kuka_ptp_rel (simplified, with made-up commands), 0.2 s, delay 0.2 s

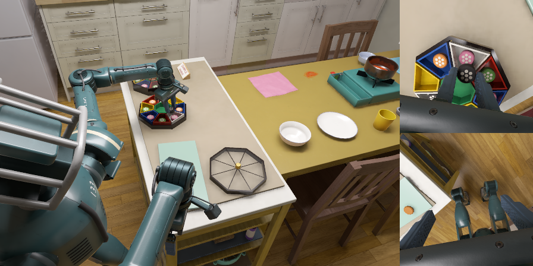R joints 125 12 -88 92 -56 97 -96, 352 21 254, 0 0 -100, 0 -100 0, 110. L joints 78 126 -76 101 94 -86 -54, 168 655 90, 8 11 -99, -49 -86 -13, 30. Torso joints 263. Base. Camera 438 -337 937, -10 71 -70, 98 18 5

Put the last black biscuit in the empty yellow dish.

R: PTP_REL {A1 -0.19, A2 0.10, A3 -0.14, A4 0.37, A5 -0.18, A6 -0.30, A7 0.12}
L: PTP_REL {A1 0.95, A2 -2.54, A3 -1.78, A4 -7.14, A5 -1.15, A6 1.85, A7 -5.78}
L: GRIP(29.0)
SET_torso({t1 2.5})
